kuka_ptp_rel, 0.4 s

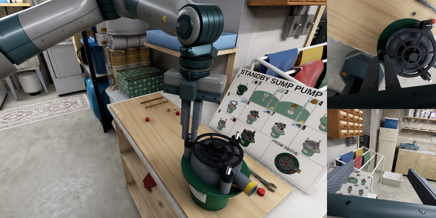R joints 46 75 8 142 -116 72 47, 520 -382 536, 98 19 -7, 18 -98 -3, 128. L joints 111 13 -103 102 -71 78 116, 538 -21 206, 0 0 -100, 53 -85 0, 12. Torso joints 661. Base. Camera 298 -293 491, 44 74 -50, 86 -52 -1

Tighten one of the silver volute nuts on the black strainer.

R: PTP_REL {A1 0.29, A2 0.09, A3 -0.24, A4 -0.06, A5 0.07, A6 -0.02, A7 0.04}
L: PTP_REL {A1 -3.38, A2 0.51, A3 4.46, A4 -0.04, A5 -2.75, A6 4.16, A7 -46.23}
L: GRIP(0.0)
